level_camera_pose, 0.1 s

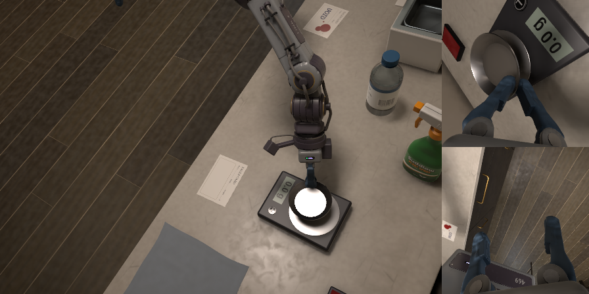R -332 597 789, 9 99 -8, -99 8 -9, 72. L 28 850 387, -5 83 -55, 7 55 83, 2. Base. Camera 926, -18 85 50, 98 21 0
R417649447509599492401508491072 L507712347495583445507555583002 B500500500

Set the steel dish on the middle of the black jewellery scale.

L508718344497582443504557582000
